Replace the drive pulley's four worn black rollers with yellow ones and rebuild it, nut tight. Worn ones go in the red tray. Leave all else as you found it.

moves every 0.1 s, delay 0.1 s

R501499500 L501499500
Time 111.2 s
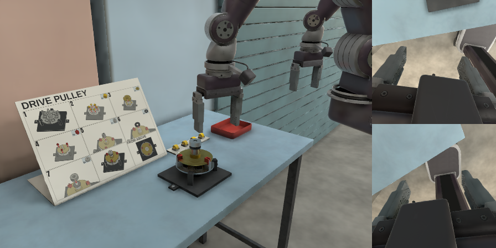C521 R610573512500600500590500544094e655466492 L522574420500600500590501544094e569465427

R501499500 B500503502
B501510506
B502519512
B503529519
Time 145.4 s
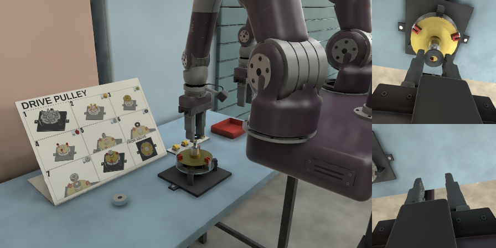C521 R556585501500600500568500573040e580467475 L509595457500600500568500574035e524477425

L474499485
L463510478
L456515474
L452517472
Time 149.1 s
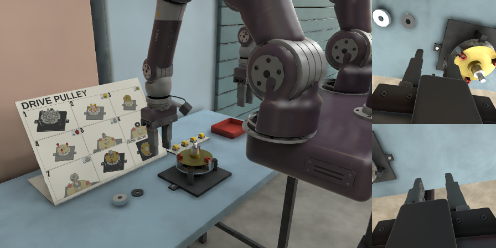C521 R556585501500600500568500573040e580467475 L489599446500600500568500573039e512480421

L543486524
L538490520
L526502514
L516515508
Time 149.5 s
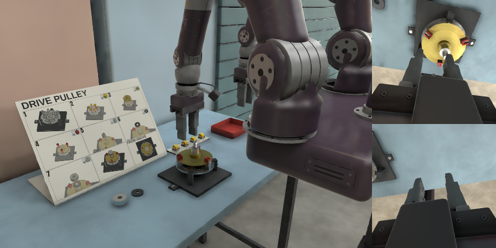C521 R556585501500600500568500573040e580467475 L505594455500600500568500573039e522477424

L507524503
L502528501
L501524500
L501517499
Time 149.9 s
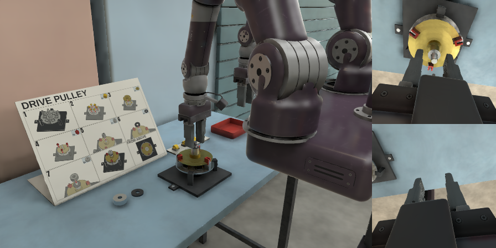C521 R556585501500600500568500573040e580467475 L509604457501600500568500573039e522484430

L501508498
L501501498500500501500
hold
hold
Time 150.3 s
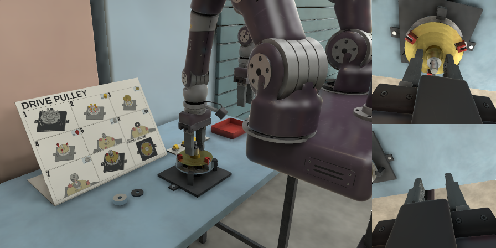C521 R556585501500600500568500573040e580467475 L509609457500600500568500573039e521488432

L500500500501500500461
hold
hold
hold
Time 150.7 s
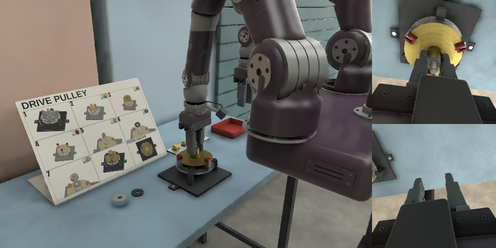C521 R556585501500600500568500573040e580467475 L509609458500600500568500573023e521488432

hold
hold
L500490499
L500480499
L501475499
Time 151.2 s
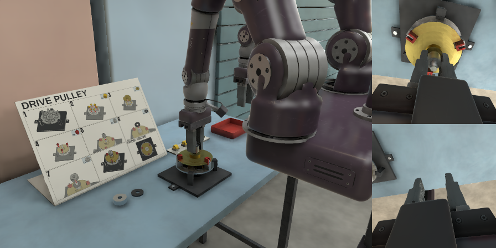C521 R556585501500600500568500573040e580467475 L509605457500600501568500573023e522484430

L501474499
L500475499
L499476499
L495481497
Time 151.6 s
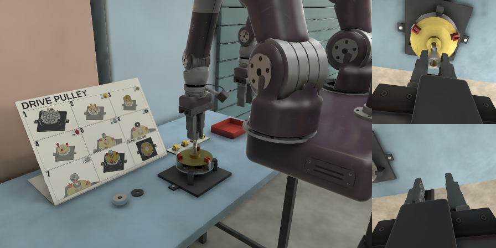C521 R556585501500600500568500573040e580467475 L509594457500600501568500573023e524477425

L488488494
L476499489
L465510484
L458516481
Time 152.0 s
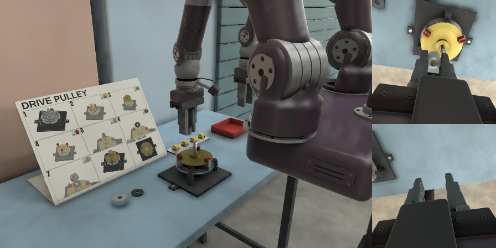C521 R556585501500600500568500573040e580467475 L501592454501600500568499573023e521475422

L455520479
L458527481
L464535483
L474543488
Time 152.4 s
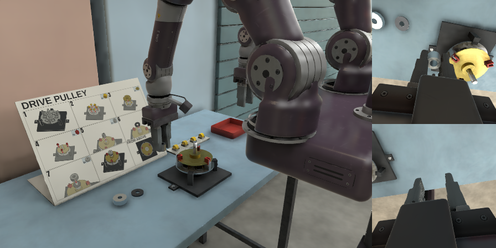C521 R556585501500600500568500573040e580467475 L482603446501600500568499573023e507483421

L484548493
L493546496500500501500
L499537498
L502526499
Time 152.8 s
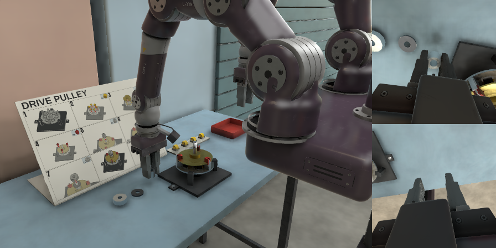C521 R555585501500600500568500573040e580467475 L476625443501600499568500573023e496504425

L502516499
L501507499
hold
hold
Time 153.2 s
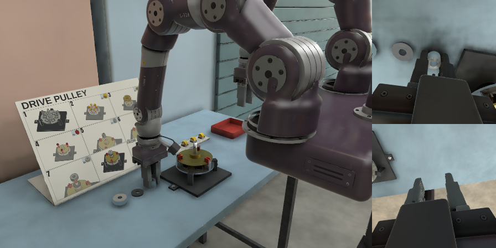C521 R556585501500600500568500573040e580467475 L476630443500600500568500573023e495507425

L501500500500500500516
hold
L501499499
hold
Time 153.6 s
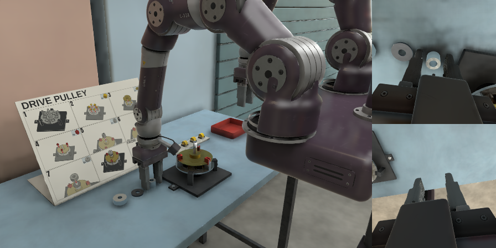C521 R556585501500600500568500573040e580467475 L476630443500600500568500573039e495507425

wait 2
L501486500
L501471500
L503457500
L507447502
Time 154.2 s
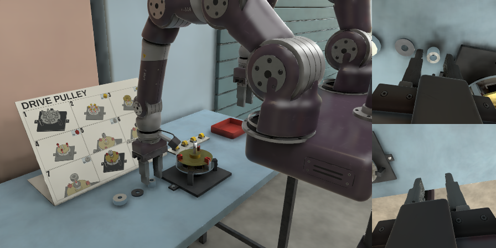C521 R555585501500600500568500573040e580467475 L476623443500600500568500573039e497502424

L518447508
L532456513500500500507
L543468518
L550478520499500499500
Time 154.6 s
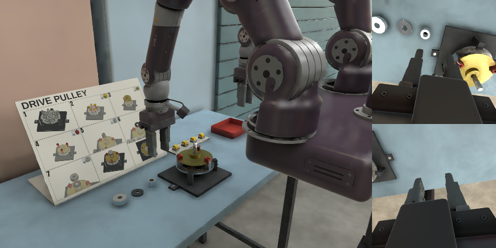C521 R556585501500600500568500573040e580467475 L486600448499600501568500573046e511481421

L549484520
L543489517
L530501511
L518516506
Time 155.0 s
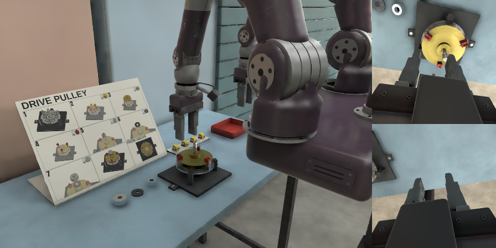C521 R556585501500600500568500573040e580467475 L506594456499600500568501573046e523478425

L509529503
L503536500
L501532499
L501522498
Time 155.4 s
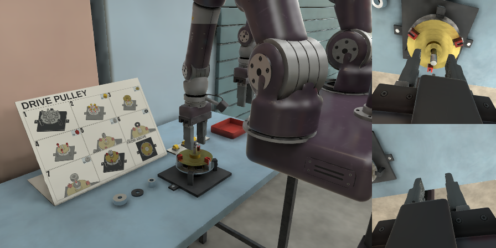C521 R556585501500600500568500573040e580467475 L509608457500600499568501573046e521488432

L500510498
L500503498
hold
hold
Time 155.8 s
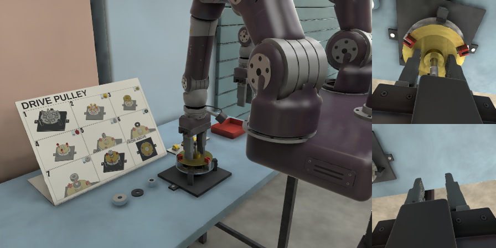C521 R556585501500600500568500573040e580467475 L509612457500600500568500573046e520491433

L501499500500500500460
L501499500500500500460
L501499500500500500467
hold
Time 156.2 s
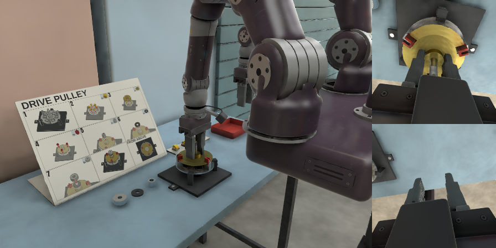C521 R556585501500600500568500573040e580467475 L509612458500600500568500573033e521491433

hold
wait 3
L501490499
L501481499
L500472499
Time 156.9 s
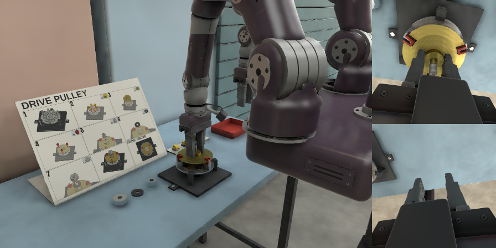C521 R556585501500600500568500573040e580467475 L509610458500600500568500573033e521489433

L500466500
L501465500
L500467498
L497474494
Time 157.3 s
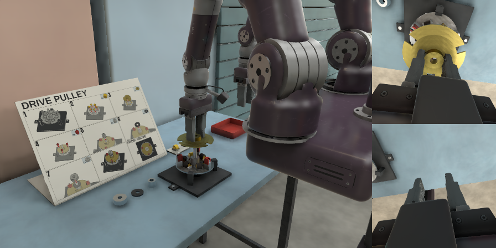C521 R556585501500600500568500573040e580467475 L509594458500600500568500573033e524477425

L493484487
L487495476
L481504466
L477510460
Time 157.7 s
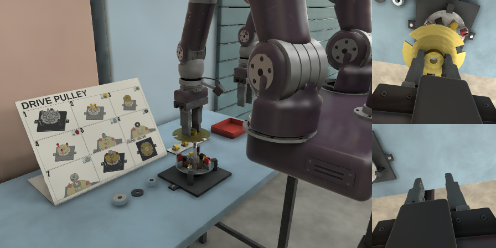C521 R556585501500600500568500573040e580467475 L504592448501600500568500573033e521474418

L474512456
L473513454
L472515457
L471518458
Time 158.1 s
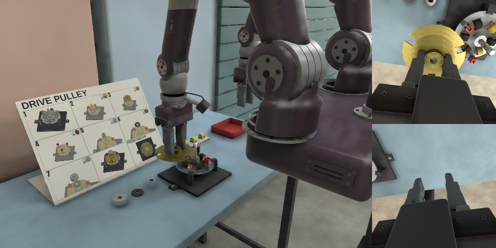C521 R556585501500600500568500573040e580467475 L492598429501600500568499573033e510476411

L470520460
L468523463
L467525465
L467526467500500501500
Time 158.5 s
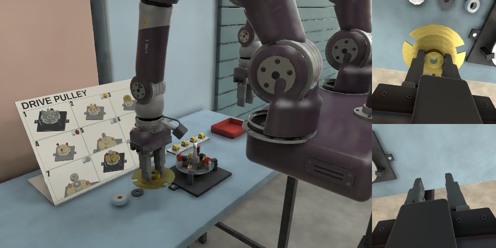C521 R556585501500600500568500573040e580467475 L479607414501600500568499573033e499482405

L467527468
L467527469
L468526470
L472522474
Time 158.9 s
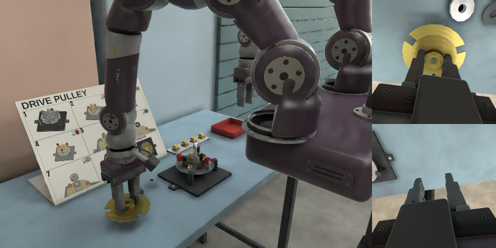C521 R555585501500600500568500573040e580467475 L463622399501600500568499573033e483498393

L479516480
L489508489
hold
hold
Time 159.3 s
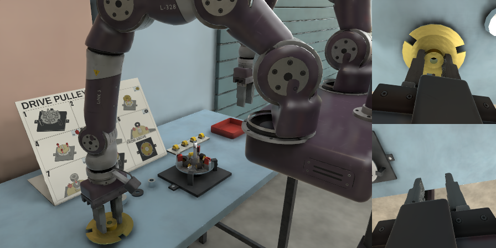C521 R555585500500600500568500573040e580467475 L457627393500600500568500573033e479503389

hold
hold
hold
R490503486500492500500
R479506472500484500495
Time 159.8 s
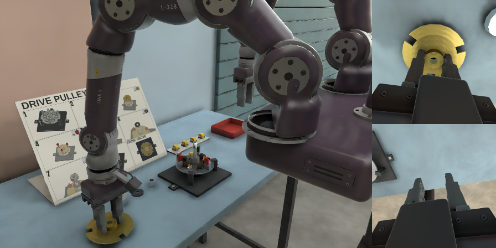C521 R555585501500600500568500573040e580467475 L457626393500600500568500573033e479503389

R472508463500479500500e491502492 Le494499501
R467510457499476501500
R464511455499474501500
R465511455499474500494
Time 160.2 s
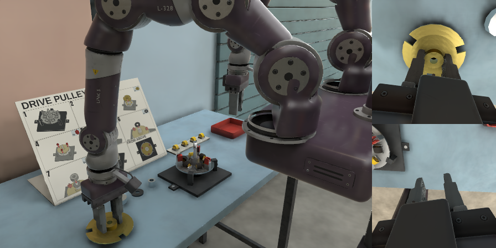C521 R541589483501600500539499592035e569471465 L457627393500600500568500573033e477503390

R466510455499475501500
R466510456499475501496
R466510455499474501500
R467510456499475501500
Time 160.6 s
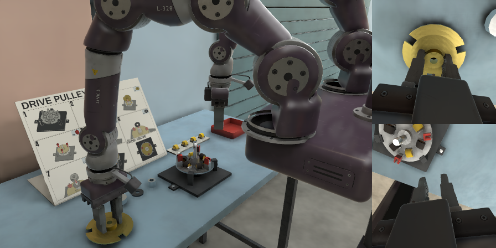C521 R525594464501600501500499600025e558477454 L457627393500600500568500573033e477502390

R471509462499478501500
R478506470499483501500
R488503483499491501500
R498501495499497501500
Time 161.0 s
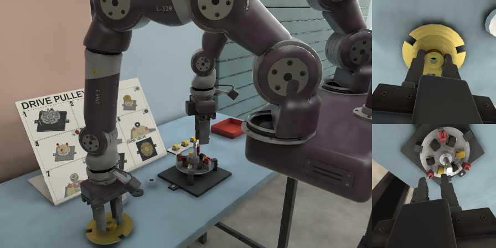C521 R514598450501600501473499596025e552482447 L457627393500600500568500573033e477502390

R501499500
hold
hold
hold
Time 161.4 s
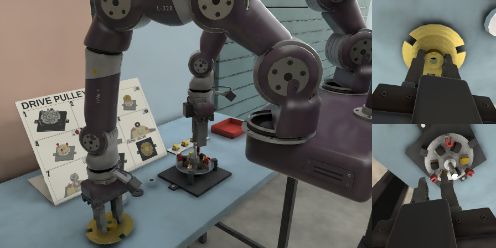C521 R513598448501600500470500595025e551482447 L457627393500600500568500573033e477502390

R502499500
hold
hold
hold
R502512500
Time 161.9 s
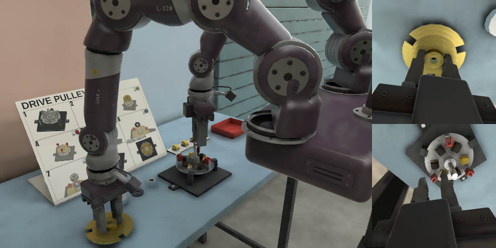C521 R513598448500600500470500595025e552482447 L457627393500600500568500573033e477502390

R501526500
R501530500
R502528500
R502523500
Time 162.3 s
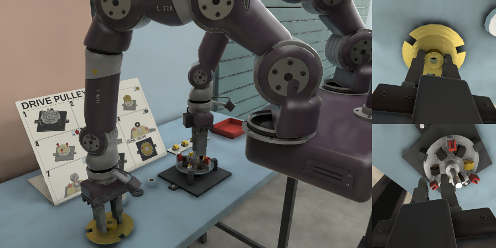C521 R513607448501600500470500595025e547489447 L457627393500600500568500573033e477502390

R502518501
R502510500
hold
hold
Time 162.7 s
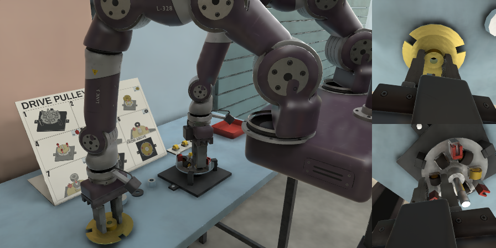C521 R513616448501600500470500595025e544495447 L457627393500600500568500573033e477502390

hold
R501504501
R501508501
R502506500
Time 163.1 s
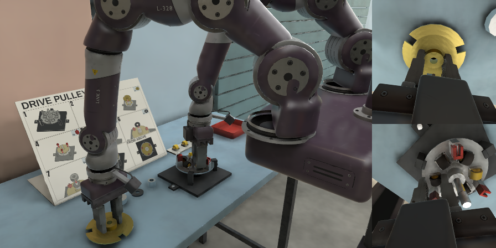C521 R513616448501600500470500595025e544496447 L457627393500600500568500573033e477502390

hold
hold
hold
R500499501500501501492
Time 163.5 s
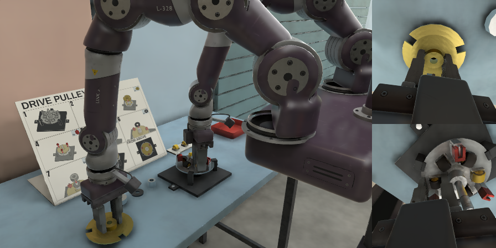C521 R514618448500600500470500595025e543497447 L457627393500600500568500573033e477502390

R500499503
hold
hold
R501499501500500500496
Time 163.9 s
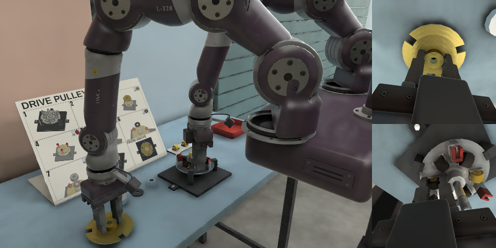C521 R513618449500600500471500596020e543497447 L457627393500600500568500573033e477502390

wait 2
R501495501
R501490501
R501483500
R501474500500500500490
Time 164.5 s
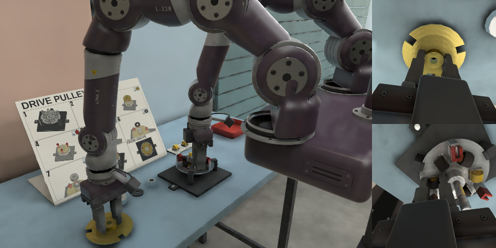C521 R513615449500600500471500596019e544495447 L456627393500600500568500573033e478502390

R503466500
R502459502
R504463508500499500500
R508473516500498499500
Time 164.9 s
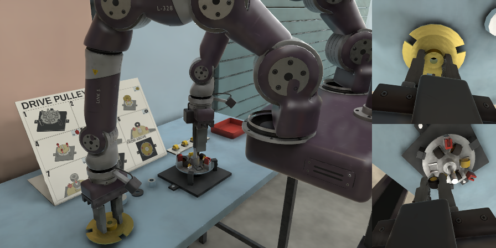C521 R514599451499600500470500595018e551483448 L457627393500600500568500573033e477503390

R514486528500496499500
R518497540501494500500
R521502548501494500500
R523504551501494499500
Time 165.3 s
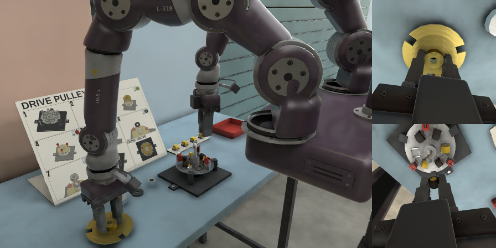C521 R521597467500600499463501593018e556479458 L457627393500600500568500573033e477502390

R524506552501493500500
R524508552501493500500
R524510551501493499500
R523512551501493500500
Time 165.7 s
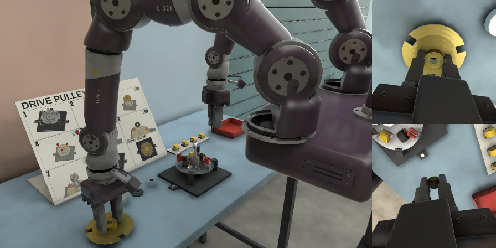C521 R529600486500600499454501589018e559481469 L457627393500600500568500573033e477502390

R523513551502494500500
R523512551502494500500
R524511552501493500500
R524512551501493500500
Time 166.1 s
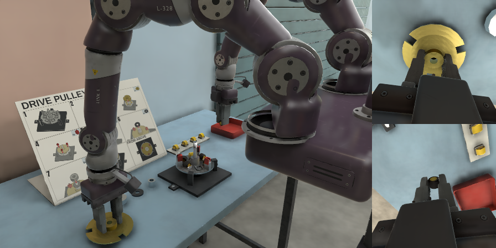C521 R539605509500600499446501584018e564486484 L457627393500600500568500573033e477502390

R523512551501493499500
R523512552502493499500
R523512551502494500500
R523512551501494500500
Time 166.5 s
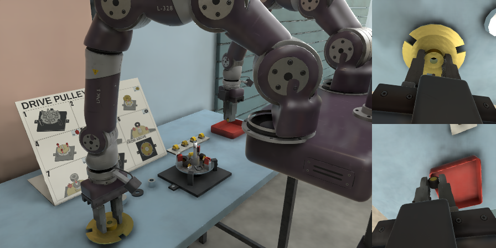C521 R548611532500600499437501578018e570494498 L457627393500600500568500573033e477502390

R523512551501493500500
R523512550501493500500
R520510542502495500500
R515507532502496500500
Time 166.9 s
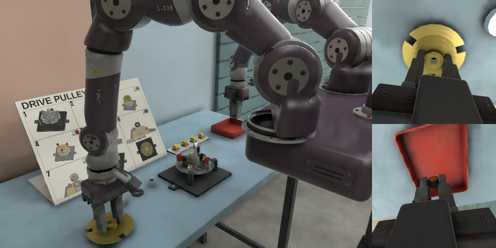C521 R558616553500600499430501571018e577506510 L457626393500600500568500573033e477502390

R509503518501497500500
hold
hold
hold
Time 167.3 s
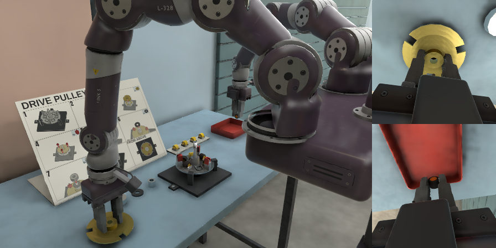C521 R561618560500600500427500569018e580511514 L457626393500600500568500573033e477502390

hold
hold
R500500500
hold
hold
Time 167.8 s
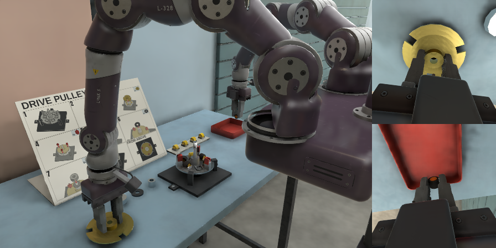C521 R560618560500600500427500569018e580512514 L457626393500600500568500573033e477502390

hold
R499513494
R497525490
R498525492
R501517497
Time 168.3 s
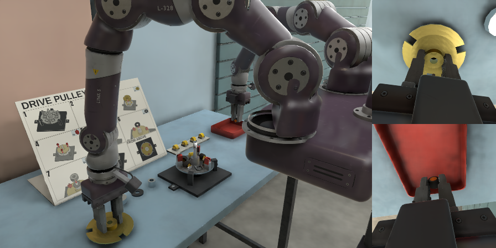C521 R559623558500600500427500569018e579516514 L457626393500600500568500573033e477502390

R501508499
hold
hold
hold
